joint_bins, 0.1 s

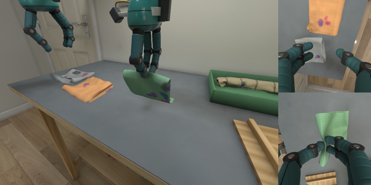R joints 105 5 -61 77 71 -102 86, 413 177 109, 7 1 -100, 99 7 7, 0, tips 0 -9 142, 12 8 145, -12 10 145. L joints 101 122 -85 118 -77 73 -158, 376 483 158, 11 1 -99, -99 -6 -11, 46, tips 0 32 145, 12 -31 147, -12 -31 147. Torso joints 415. Base. Head 32 28. Camera 178 48 194, 75 47 -47, 53 -85 0

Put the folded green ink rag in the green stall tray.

130 128 130 123 130 128 122 0 128 128 128 128 128 128 128 128 128 128 128 128 128 128 128 128 93 128 128 128 128 128 128 128 128 128 128 128 128 128 128 128
